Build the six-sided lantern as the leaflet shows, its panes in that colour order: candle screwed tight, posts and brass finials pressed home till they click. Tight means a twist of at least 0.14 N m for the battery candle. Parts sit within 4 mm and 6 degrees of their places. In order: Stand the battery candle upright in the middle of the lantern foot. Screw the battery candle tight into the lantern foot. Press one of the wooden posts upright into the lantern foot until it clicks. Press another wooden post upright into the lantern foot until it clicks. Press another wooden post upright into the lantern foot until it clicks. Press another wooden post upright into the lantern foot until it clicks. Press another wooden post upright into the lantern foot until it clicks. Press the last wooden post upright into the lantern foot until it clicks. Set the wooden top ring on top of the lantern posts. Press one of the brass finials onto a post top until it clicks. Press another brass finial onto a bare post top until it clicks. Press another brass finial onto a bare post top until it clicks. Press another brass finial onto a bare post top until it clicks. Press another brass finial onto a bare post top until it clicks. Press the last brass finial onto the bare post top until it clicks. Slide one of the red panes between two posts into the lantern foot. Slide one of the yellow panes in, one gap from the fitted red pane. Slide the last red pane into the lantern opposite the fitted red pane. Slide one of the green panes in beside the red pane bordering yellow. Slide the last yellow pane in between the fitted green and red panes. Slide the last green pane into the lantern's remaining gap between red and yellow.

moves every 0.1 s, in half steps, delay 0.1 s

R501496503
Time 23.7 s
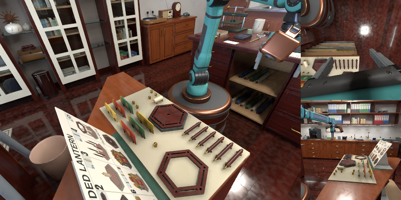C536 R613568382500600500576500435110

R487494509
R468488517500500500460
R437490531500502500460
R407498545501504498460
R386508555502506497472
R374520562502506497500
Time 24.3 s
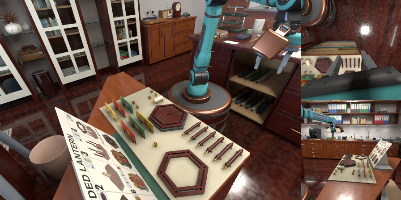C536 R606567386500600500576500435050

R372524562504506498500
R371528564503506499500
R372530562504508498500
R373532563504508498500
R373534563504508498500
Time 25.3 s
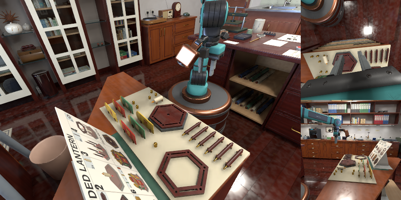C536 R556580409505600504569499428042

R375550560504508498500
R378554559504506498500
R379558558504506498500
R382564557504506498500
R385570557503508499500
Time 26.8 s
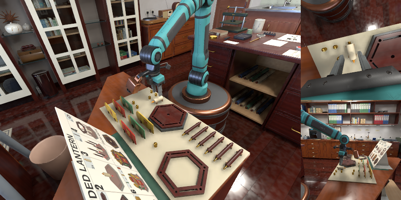C536 R505621434511599508560500420042

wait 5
R501496503
hold
hold
hold
R502500501
R502516501
R504532500
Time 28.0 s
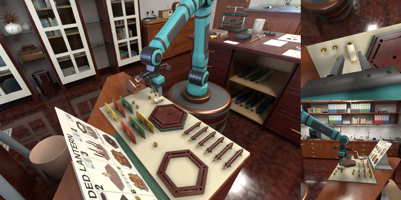C536 R505622434511599508560500420042

R503542502
R503542502
R503534502
R502526501
R502518501
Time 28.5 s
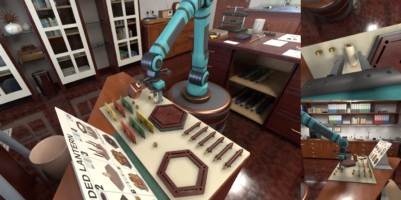C536 R505630434511599509560500420042

R502514501
hold
hold
R501500503
R501498503500500500460
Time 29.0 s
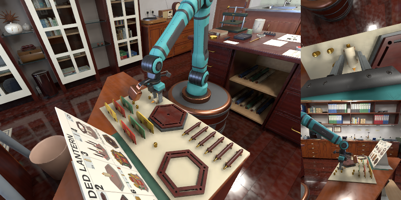C536 R505632434511599508560500420042

R501498503500500500460
R502498501500500500463
hold
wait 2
R502476501
R506454494500496500500
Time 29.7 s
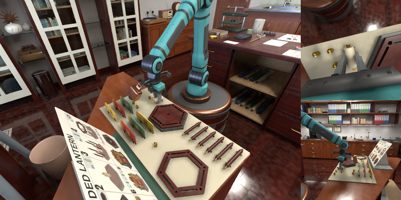C536 R505632434511599509560500420026

R521434471500488500500
R541428441500476500500
R559436409500466500500
R573448390500460500500
R580462380500458500500
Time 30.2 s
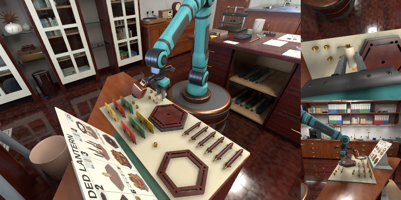C536 R511621425510599510570500429026

R583472375498456499500
R583480375498456499500
R582492377499456497500
R572508392499464497500
R559522412499472497500
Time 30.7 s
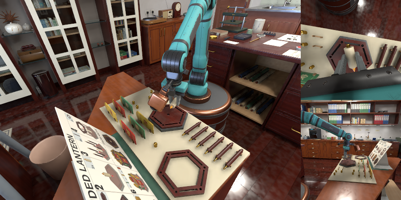C536 R525616403506599513586501450026

R539530444498484499500
R521532471
R508522491
R503514499
hold
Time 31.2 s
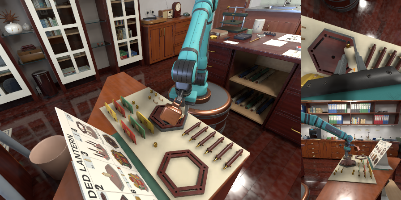C536 R533622391506599513592500461026

hold
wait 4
R498496503
hold
hold
hold
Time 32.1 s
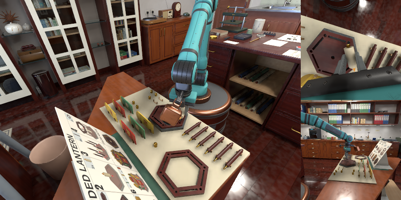C536 R533623391506599513592500461026

hold
R501500503
R501502503500498500500
R501508503
R499512502
R499514502
R499514502
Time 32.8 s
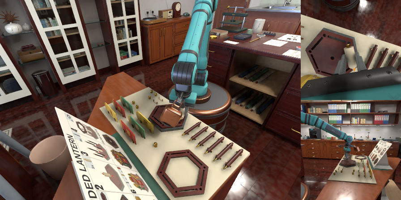C536 R533624391505599513592500462026

R501512503
R501508503
R501504503
hold
hold
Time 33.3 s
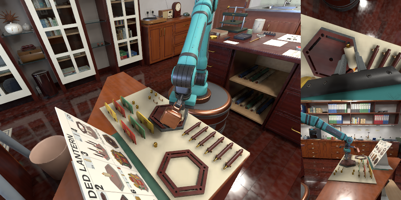C536 R533627392505599513592500462026

R499498502
hold
hold
R501498503500500500515
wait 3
R500486500500500500504
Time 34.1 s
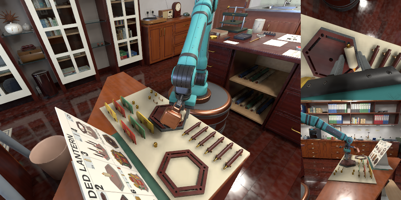C536 R533627392505599513592500462041

R498466499
R498446499503500499500
R498434499509500497500
R498430499520500491500
R496428495530500486500
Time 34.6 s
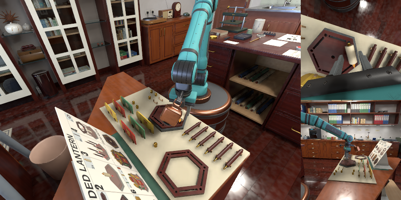C536 R533621391506599515592500462045

R495446492537500483500
R495476492539500484500
R498508496532500487500
R499526502
R501526506
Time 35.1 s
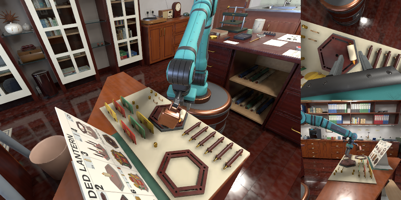C536 R532613390515592535592500462045

R501516506
hold
hold
hold
hold
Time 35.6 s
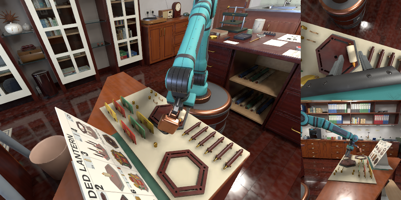C536 R532617390516591539592500462045

R502516504
R501532506
R503544507
R503544507
R503536507
R503526507
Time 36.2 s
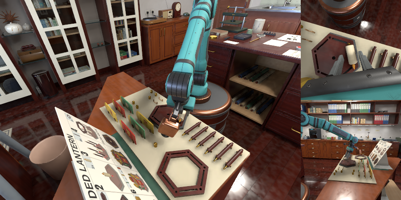C536 R533622390516591539592500462045

R501518506
R500514504
R500508504
hold
hold
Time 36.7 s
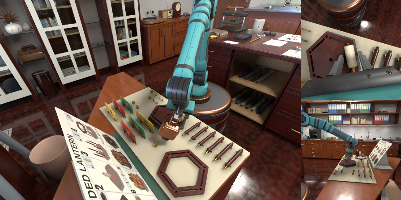C536 R533627391516591539592500462045

R501498503500500500460
R501498503500500500460
R501498503500500500467
hold
hold
hold
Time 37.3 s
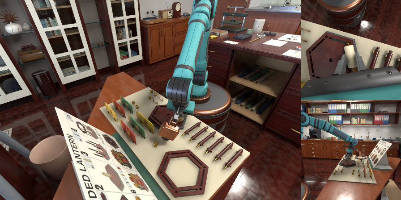C536 R533627391516591539592500462026

R499478502497502501500
R500462500494502501500
R497454498484508506500
R495462497474512511500
R492472497463518517500
R491476499458518521500
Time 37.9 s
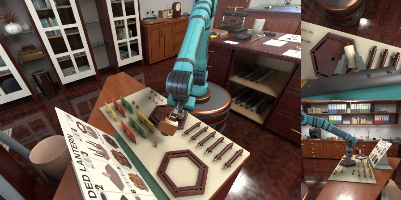C536 R533622391515593533591500459026

R488478500456520524500
R486480500455520526500
R483482501457520527500
R481482504457520527500
R481482504458520528500
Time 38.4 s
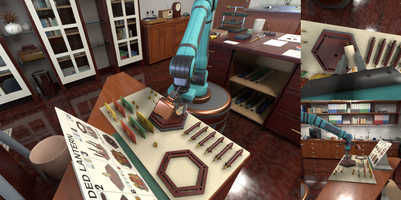C536 R530619390502600504585500447026

R481482507457520529500
R478482508459520531500
R477484509461520532500
R477484509462520533500
R476486511464522534500
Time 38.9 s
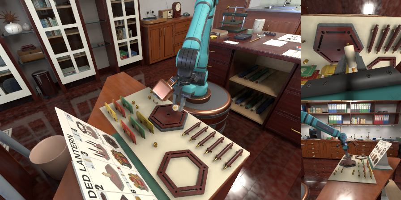C536 R526616391482596478577500436026

R478486512464522537500
R477486514464520537500
R477488514466520538500
R477488514466520538500
R479492515469520537500
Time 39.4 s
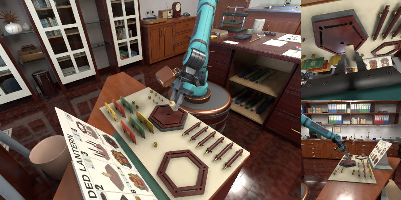C536 R521613393456581461566501425026

R479492515469518537500
R479494515471518538500
R481496514472518539500
R484504511473518538500
R487510509478516534500
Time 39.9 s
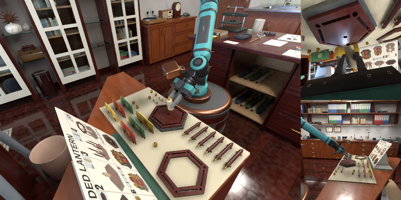C536 R517613396432558455556501417026

R492518505485510524500
R496524502
R499520502
hold
R501506503
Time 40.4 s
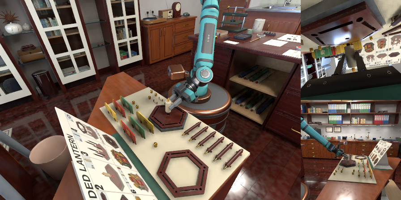C536 R515616397421542455550500413026

hold
hold
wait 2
R501500503
R501504503497500501500
R501508503
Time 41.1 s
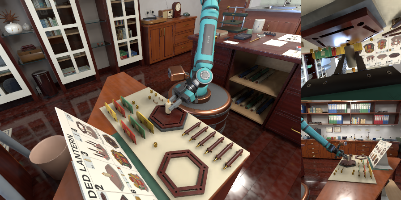C536 R515618397421543455550500413026

R502508501
R502508501
R502506501
R499504502
R499502502
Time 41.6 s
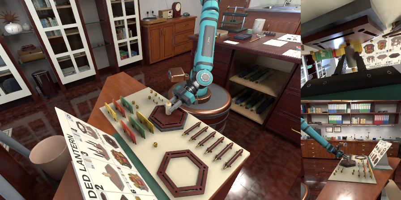C536 R516620397421542455550500413026

R499502502
hold
hold
hold
R501498503500500500516
hold
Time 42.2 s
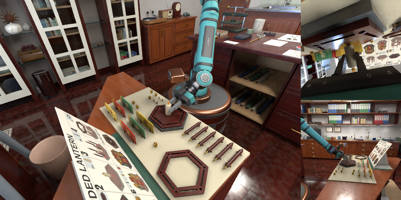C536 R515620397421542455550500413026

hold
hold
R501498503502500497500
R501498503507500490500
R501498503513502480500
R501496503518502469500
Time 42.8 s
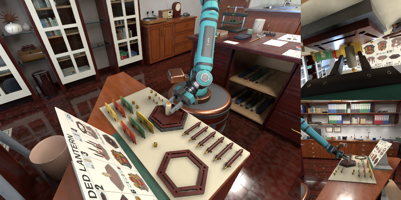C536 R515621397422544455550500413042

R501496503522500462500
R501494503523500458500
R502496504524500456500
R503494502524500456500
R503496502524500456500
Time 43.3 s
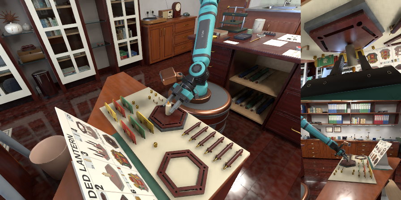C536 R515620397435566464549501413042

R504496500524498456500
R504496500524498456500
R504496500524498456500
R505496503524500456500
R505496503525500457500
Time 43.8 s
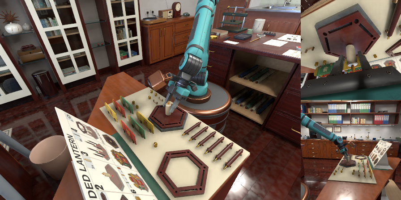C536 R516620397458587476549500413042

R505496503525500457500
R503494502525500457500
R503494502522500459500
R503494502519500463500
R503494502516500472500
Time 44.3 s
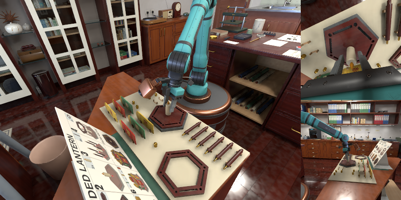C536 R516620398485599492549500413042

R502496501511500479500
R501496503509500487500
hold
hold
hold
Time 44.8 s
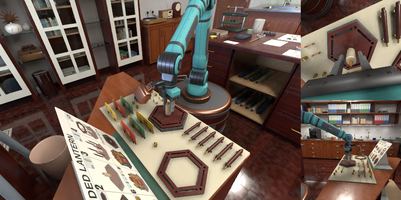C536 R517620398500600500549500413042

hold
R500498500500500500460
R500498500500504500460
R500498500500528500460
R501498503500558500500
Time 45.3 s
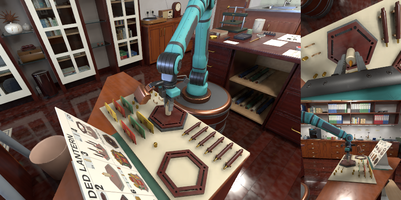C536 R517619398500600500549500413027

R501498503500594500500
R501498503500616500500
R501498503500630500500
R501498503500636500500
R501498503500638500500
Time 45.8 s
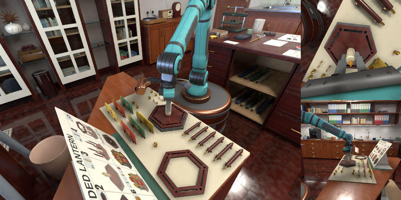C536 R517620398500600500484500401027

R501498503500638500500
R501498503502638501500
R501498503502638501500
R501498503502638501500
R499498502502634501500
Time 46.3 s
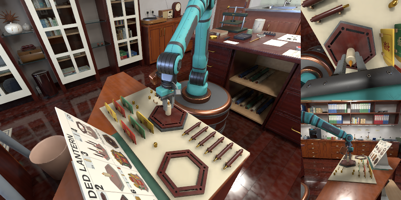C536 R517620398500600500411500455027

R499498502502624501500
R499498502502608501500
R499498502500574500500
hold
hold
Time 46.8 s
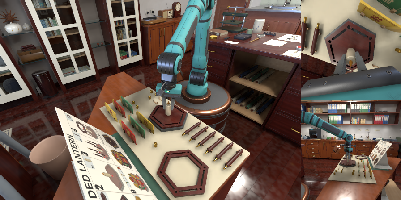C536 R517620398500600500404500527027

hold
hold
hold
R501498503500500500511
hold
hold
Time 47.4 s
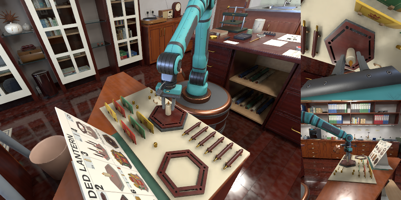C536 R517620398500600500405500531038

hold
R499496502500482500500
R499496502500452500500
R499496502500414500500
R502498501500384500500
R502498501500364500500
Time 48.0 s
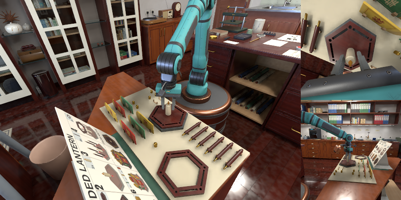C536 R517620398500600500401500512038

R502498501500354500500
R501498503500350500500
R501496503500348500500
R501496503498348499500
R501496503497350501500
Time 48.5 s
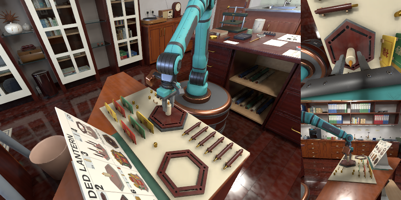C536 R517620398500600501434501425038

R499498502497350501500
R499498502497350501500
R500498500500348500500
R502498501500348500500
R502498501498348499500
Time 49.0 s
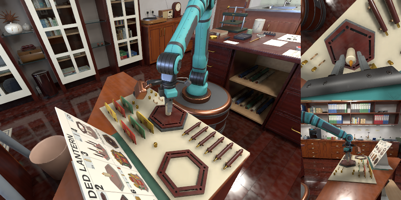C536 R517620398500600500530500405038

R501496503498350499500
R501496503498350499500
R501496503498350499500
R501498503498350499500
R499498502498350499500
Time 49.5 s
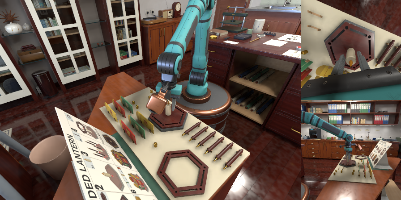C536 R517620398500600501597500477038

R499498502498348499500
R499498502498348499500
R501498503501348498500
R501498503501350498500
R502496501501350498500
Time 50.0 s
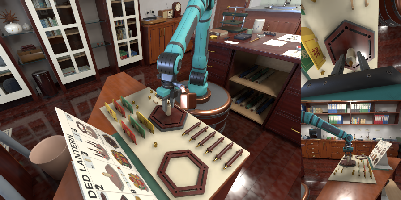C536 R517620398500600500570500572038

R500496500500350500500
R499496502500348500500
R499498502500348500500
R501498503501356498500
R501498503501370498500
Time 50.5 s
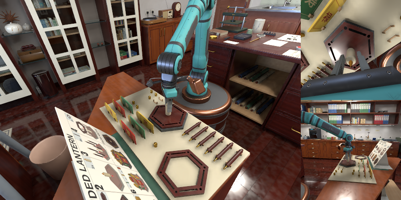C536 R517620398500600500475500597038

R502498501500400500500
R501498503500438500500
hold
hold
hold
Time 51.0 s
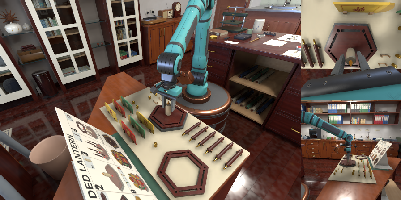C536 R517620398500600500422500562038

hold
R500496500500500500462
hold
hold
hold
